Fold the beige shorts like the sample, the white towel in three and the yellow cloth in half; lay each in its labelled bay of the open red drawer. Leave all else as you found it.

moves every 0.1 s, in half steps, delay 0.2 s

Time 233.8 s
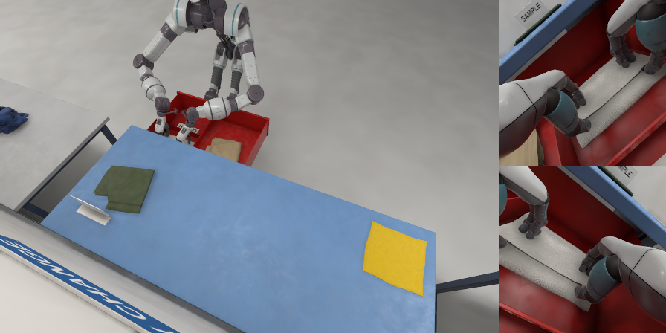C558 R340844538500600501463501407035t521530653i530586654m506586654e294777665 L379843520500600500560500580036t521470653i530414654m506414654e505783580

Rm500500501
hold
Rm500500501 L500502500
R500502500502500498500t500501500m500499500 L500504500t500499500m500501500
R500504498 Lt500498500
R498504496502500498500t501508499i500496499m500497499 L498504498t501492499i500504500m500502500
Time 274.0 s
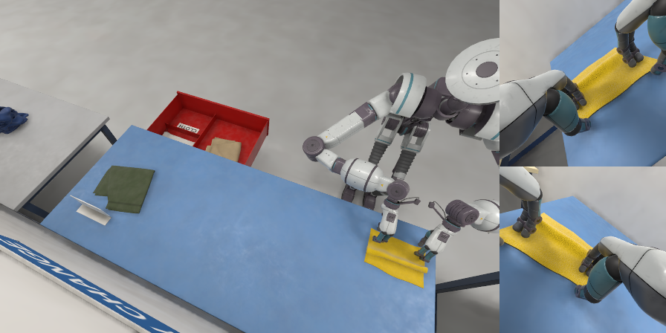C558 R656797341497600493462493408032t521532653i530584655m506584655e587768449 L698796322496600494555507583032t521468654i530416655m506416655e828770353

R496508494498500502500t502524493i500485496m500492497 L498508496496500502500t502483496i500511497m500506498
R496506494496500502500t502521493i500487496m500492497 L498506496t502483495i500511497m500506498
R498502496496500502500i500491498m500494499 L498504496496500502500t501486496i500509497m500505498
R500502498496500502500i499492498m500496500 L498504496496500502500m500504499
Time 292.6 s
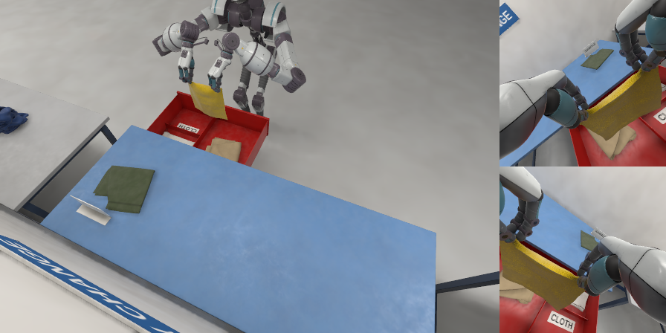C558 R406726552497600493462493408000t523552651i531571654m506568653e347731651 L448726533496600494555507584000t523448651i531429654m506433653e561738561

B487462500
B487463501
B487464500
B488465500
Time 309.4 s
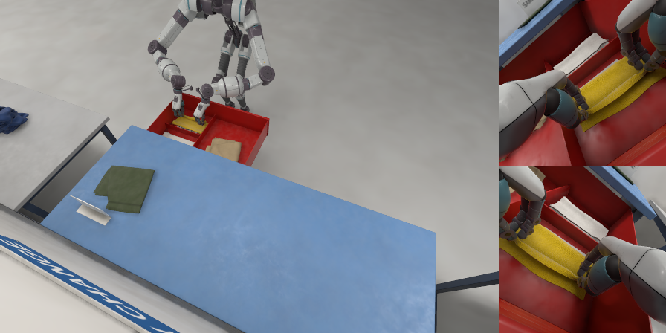C558 R363839594504599510464511407000t523551651i531571654m506568652e310778711 L405839574504599510553489584000t523448651i531430654m506434652e525782629

R498498498518500494500 L500496498518500494500
R498498498516500494500 L498496496518500494500
R500496498516500492500 L498498496516498496500
R498498498516500492500 L498498496516498496500i498518493
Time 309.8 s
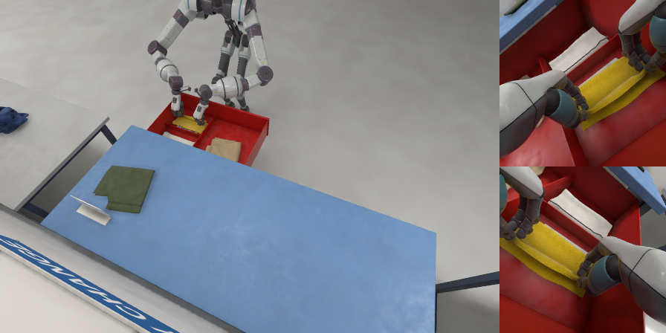C558 R363838594508597522464523410000t523551651i531571654m506568652e312777707 L404838573508597522552477582000t523448651i531430654m506434652e521780626

R498498496516500494500e506486476 L498498498516498496500
R500498498512500496500 L500498498514498496500t502479491i499518493
R500498496508500496500 L500498498510500496500m500504498
R500500500506500498500 L500498498506500498500
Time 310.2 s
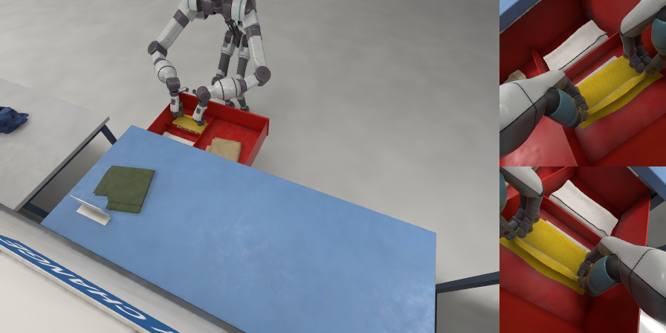C558 R363838594512594531465533412000t523551651i531571654m506568652e313775704 L404837573510594532550467580000t522449652i529430654m506434652e517779625

hold
hold
hold
R502498502t501517494i499485495m500496499 L502500504t502481493i499516494m501503499
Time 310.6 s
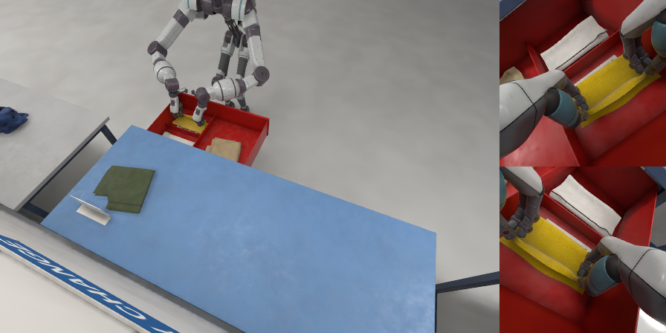C558 R363837593514593535466538414000t523551651i531571654m506567652e314774701 L404837573512592537550463578000t522449652i530430654m506434652e515779624

R502498504t500507498i499492497m500501500 L502500506t500491497i499509497m501500500
R502498506t499493501i499503500m500507501 L502498506t499506501i500498500m500493502
R502498506t499493502i499502501m500505502 L502498504t499506501i500499500m500495502
R502498506t499488502i499505501m500507502 L504498504t499511502i500495500m500491502
R502498504t499493502i500503501m500503501 L504498506t500506501i500497500m500497501
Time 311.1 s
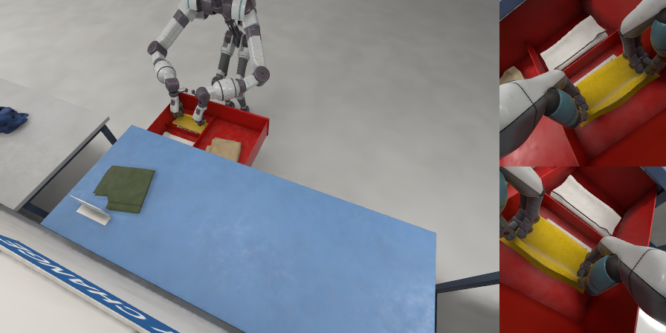C558 R363837594513593535466538414002t522549652i530572654m506571653e314774702 L405837574511592537550463578000t522451652i530430655m506431653e516779624

R502498504t500493501i500505500m500505500 L502498506t500506500i500495500m500496500
R502498504t500499500i500500499m500500499 L502498504t500501500i500499500m499500500
R502494504t500498500i500503500m500503500 L502494502t500503500i500496500m500496500
R502486502t500495500i500505500m500505500 L502486500t500506500i500494500m500494500e504488494
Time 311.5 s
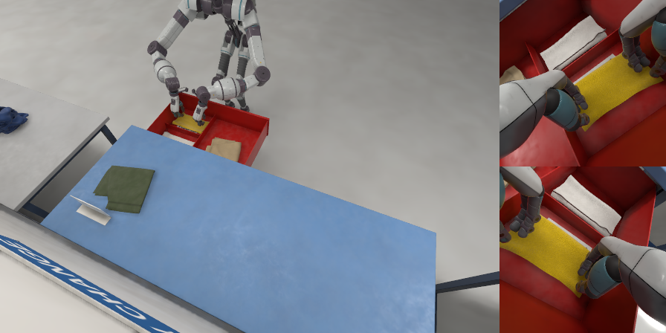C558 R364836595513593535466538414017t521539654i530577655m506577655e313775703 L405836575511592537550463578014t521459653i530425655m506425655e517779624

R500474500t500493500i500508500m500508500 L500474500t500509500i500491500m500491500
R500462500 L500460500t500507500
R500448500m500503500 L498448502m500496500
R500438500 L498438500
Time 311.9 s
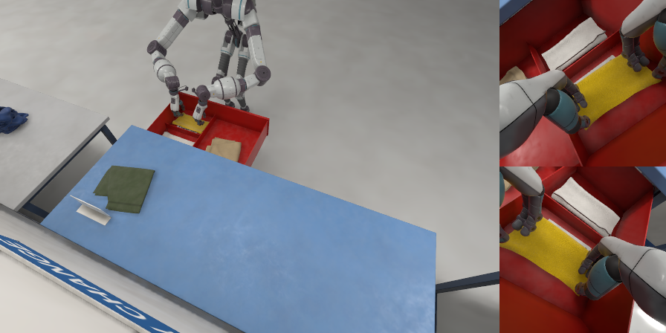C558 R364833596513593535466538414028t521534654i530582655m506583654e312773702 L405832575511592537550463578027t521466653i530418655m506418655e518777623

R500436498 L500436500
R500442500e488474490 L500442500
R502464500 L500464500
hold
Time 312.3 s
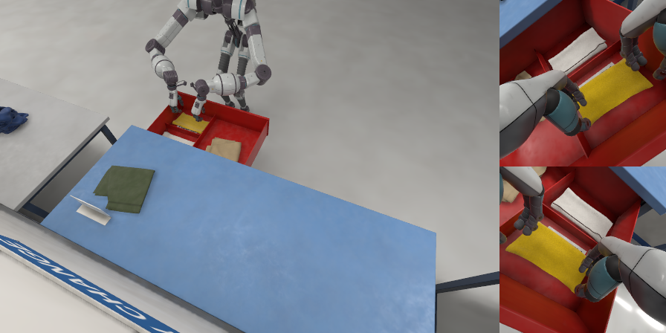C558 R364822596513593535466537414031t521532654i530584654m506584654e311770701 L405822576511592536550463579032t521468653i530416655m506416655e518774621

hold
hold
hold
hold
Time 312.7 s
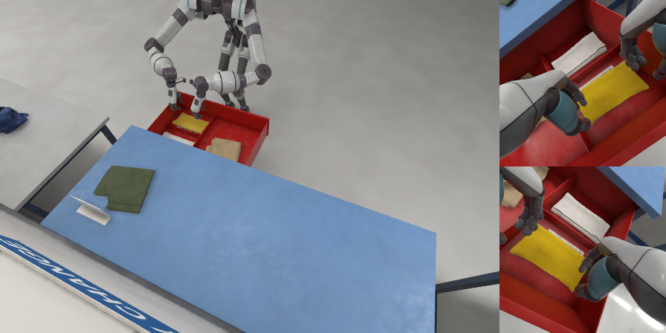C558 R364817596513593535466538414031t521532654i530584654m506584654e310767700 L405817576512592537550463578032t521468653i530416655m506416655e518772620

R500488500498500500500t500498500i500501500m500501500 L500488500498500500500t500502500i500499500m500499500
R500474500494500502500t500499500 L502476500496500502500t500501500
R498458502492500502500t500495500i500504500m500504500 L502460500492502502500t500504500i500496500m500496500e514480494
R500450504490500504500t500499500i500501500m500501500 L504450500490502502500t500501500i500499500m500499500
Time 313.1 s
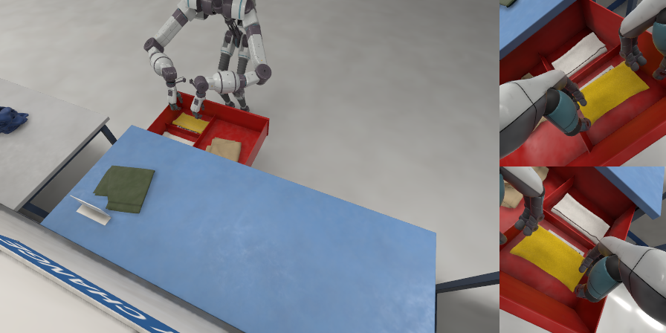C558 R364816596513593534466537414033t521532654i530585654m506585654e310767700 L405815575511593536550463579033t521469653i530415655m506415655e518772620

R498442502490500504500t500496500i500504500m500504500 L504442500488502502500t500504500i500496500m500496500
R500444504490498504500t500499500i500501500m500501500 L502444502490502504500t500501500i500499500m500499500
R500442502490498504500t500496500i500504500m500504500 L502444500490504504500t500505500i500496500m500496500
R500444504492500504500t500499500i500501500m500501500 L504446500490504502500t500501500i500499500m500499500
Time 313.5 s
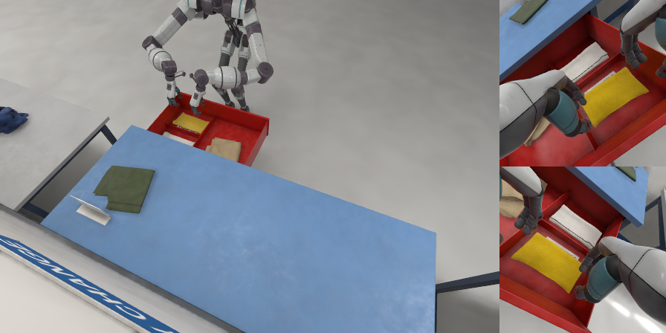C558 R364804596510596526465528411040t521528653i530588654m506588654e307763702 L406804575509596528552472581040t521472653i530412655m506412655e522767618

R498444506492500502500t500496500i500504500m500504500e484476502 L508446504490502502500t500504500i500496500m500496500
R500446510492498502500t501499500i500501500m500501500 L510444508492500502500t501501500i500499500m500499500
R498446512492498504500t501496500i500504500m500504500 L510444510492500504500t501505500i500496500m500496500
R498446514492500504500t500499500i500501500m500501500 L510444510492500504500t500501500i500499500m500499500e516476494
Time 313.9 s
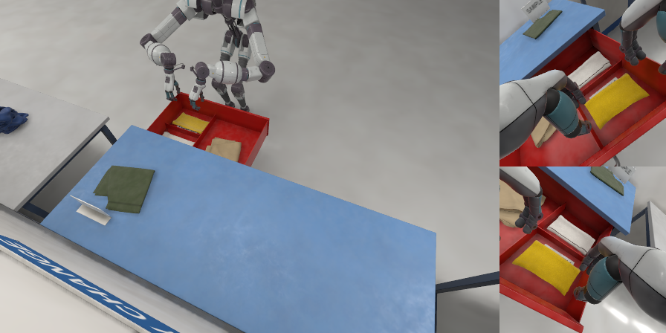C558 R363792597508598520465521409046t521525653i530591655m506591654e303759703 L407792576508598520553478582046t521475653i530409655m506408655e524764617

R498444514492500502500t500495500i500504500m500504500 L512448510492500502500t500504500i500496500m500496500e516474494
R500444512492498502500t500499500i500501500m500501500 L510446510492500502500t500501500i500499500m500499500
R498446512492498504500t500496500i500504500m500504500 L510446510494500502500t500505500i500496500m500496500
R498446514492498504500t500499500i500501500m500501500 L510446510494500504500t500501500i500499500m500499500
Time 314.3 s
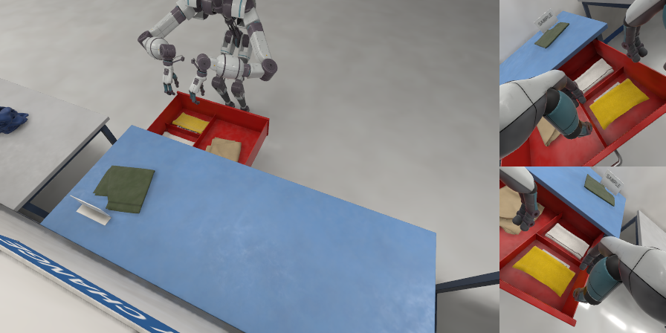C558 R363780599506599514465515407052t521522653i530594655m506595655e301755704 L409781578506599514554485583052t521478653i530406655m506405655e528759616

R498446514494498502500t500496500i500504500m500504500 L512444508492500504500t500504500i500496500m500496500
R498446512494498502500t500499500i500501500m500501500 L512444510492502502500t500501500i500499500m500499500
R500446512492500504500t500495500i500504500m500503500e488474502 L510444510492502502500t500504500i500496500m500496500
R498446512492500504500t500499500i500501500m500501500 L510446510492500502500t500501500i500499500m500499500
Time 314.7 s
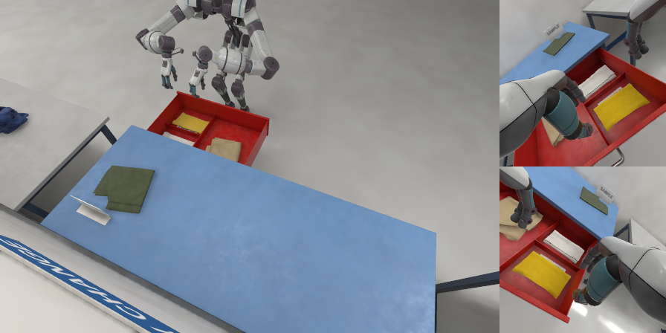C558 R363769602503600508466509406057t521520653i530597655m506598655e298751705 L412769579503600508554491583058t521481653i530403655m506402655e530756615

R498444514492498502500t500495500i500504500m500504500 L512446508492500502500t500504500i500496500m500496500
R498446512492498502500t500499500i500501500m500501500 L510448508492500504500t500501500i500499500m500499500
R498456510494498502500t500496500i500504500m500504500 L508458508494500504500t500505500i500496500m500496500e510480496
R500470508496500502500t500494500i500506500m500506500 L506470506496500502500t500507500i500494500m500494500
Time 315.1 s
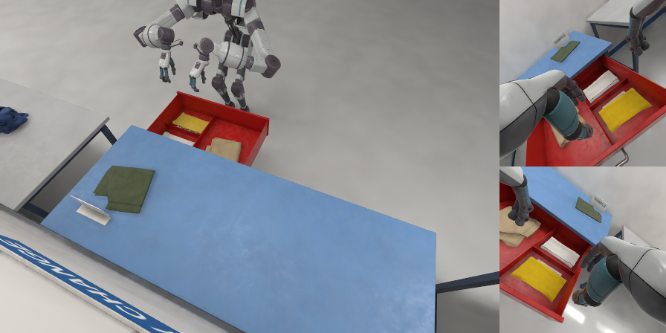C558 R362758605501600501467502406064t521516653i530600655m506600655e296747706 L414758581501600502555498584064t521484653i530400655m505399655e532752614

R500484504t500490500i500509500m500509500 L504484502t500510500i500491500m500491500
Rt500488500i500511500m500511500 Lt500511500i500489500m500489500
Rt500490500i500509500m500509500 L500500500t500509500i500491500m500491500
hold
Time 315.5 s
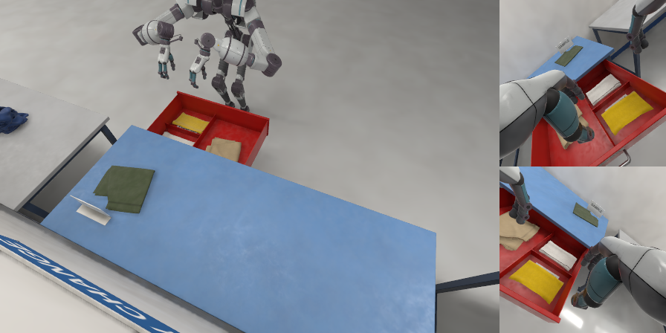C558 R362754605500600499467499406081t521507654i530609655m506609655e296745706 L415754582500600500555500584082t521493653i530391655m505391655e533750614

hold
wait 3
R502500500
hold
hold
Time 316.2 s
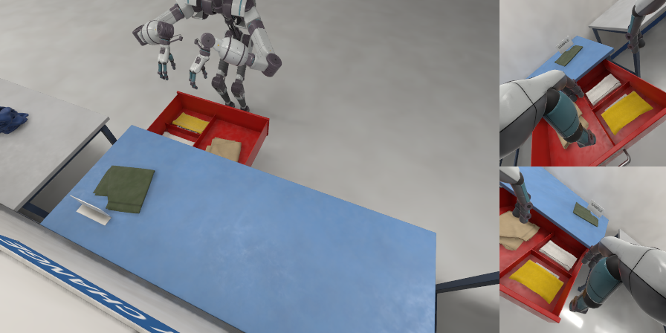C558 R362754605500600500467500406093t521501653i530614655m506614655e296745706 L415754582500600500555500584093t521499653i530386655m505385655e533750614

hold
hold
hold
hold
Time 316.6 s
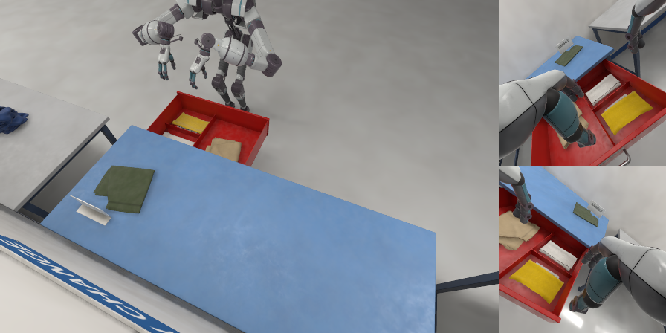C558 R362754605500600500467500406093t521501653i530614655m506614655e296745706 L415754582500600500555500584093t521499653i530386655m505385655e533750614

hold
hold
hold
hold
